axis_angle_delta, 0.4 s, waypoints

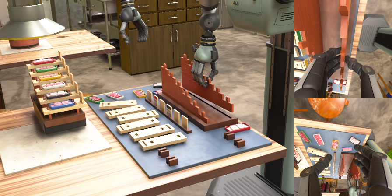R 446 -387 233, -6 26 -96, -98 -22 0, 58, tips 0 -39 145, 23 37 147, 0 37 147, -23 37 147. L 312 -3 118, 10 1 -100, -100 0 -10, 1, tips 0 11 144, 23 -8 146, 0 -8 147, -23 -8 146. Base. Camera 1080 1266 616, -36 -87 -35, -92 40 -5

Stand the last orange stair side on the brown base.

right position: 0.0 0.0 0.0; rotation: 0.00 1.00 0.06 0.1; gripper: 5.8; thumb: 0.0 0.0 0.0; index: 0.0 0.0 -0.1; middle: 0.0 0.0 -0.1; ring: 0.0 0.0 -0.1
left position: 0.0 0.0 -0.2; rotation: -0.82 -0.44 -0.37 1.3; gripper: 0.0; thumb: 0.0 -2.4 -1.3; index: 0.0 1.4 -0.6; middle: 0.0 1.5 -0.7; ring: 0.0 1.2 -0.6
base: 0.0 0.0 0.0
